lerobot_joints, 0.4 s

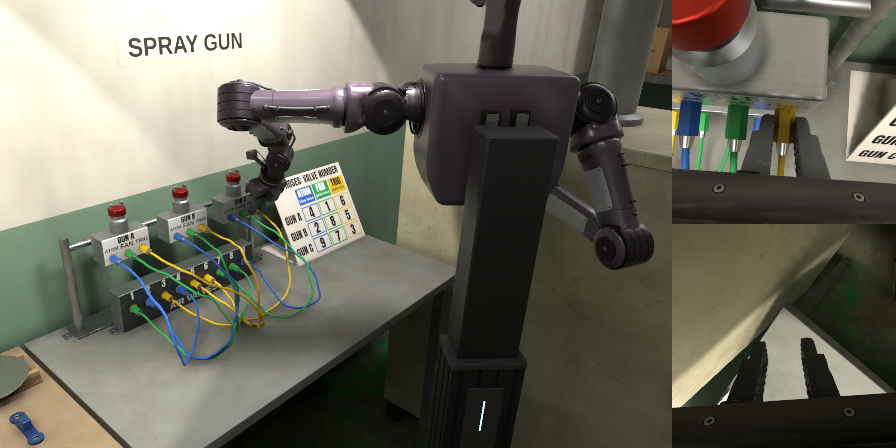R joints -36 12 -11 138 2 -74 111, 355 -172 215, 45 6 -89, -89 12 -44, 28. L joints -3 91 -22 107 -49 -32 145, 434 525 226, 35 36 -87, 71 -71 0, 16. Torso joints 904. Base. Camera -1105 416 846, 91 -8 -40, -7 -100 3
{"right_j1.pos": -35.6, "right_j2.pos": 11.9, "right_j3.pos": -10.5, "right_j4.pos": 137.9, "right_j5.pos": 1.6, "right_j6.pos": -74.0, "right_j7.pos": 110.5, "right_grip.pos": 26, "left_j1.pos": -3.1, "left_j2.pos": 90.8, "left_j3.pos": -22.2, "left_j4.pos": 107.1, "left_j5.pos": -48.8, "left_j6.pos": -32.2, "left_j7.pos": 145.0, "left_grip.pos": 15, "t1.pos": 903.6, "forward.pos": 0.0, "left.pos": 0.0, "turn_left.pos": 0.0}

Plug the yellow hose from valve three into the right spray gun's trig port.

{"right_j1.pos": -35.5, "right_j2.pos": 12.1, "right_j3.pos": -10.7, "right_j4.pos": 137.9, "right_j5.pos": 1.7, "right_j6.pos": -74.1, "right_j7.pos": 110.6, "right_grip.pos": 26, "left_j1.pos": -3.2, "left_j2.pos": 90.9, "left_j3.pos": -22.3, "left_j4.pos": 107.3, "left_j5.pos": -48.8, "left_j6.pos": -32.1, "left_j7.pos": 145.1, "left_grip.pos": 26, "t1.pos": 903.6, "forward.pos": -0.1, "left.pos": -0.1, "turn_left.pos": 0.0}
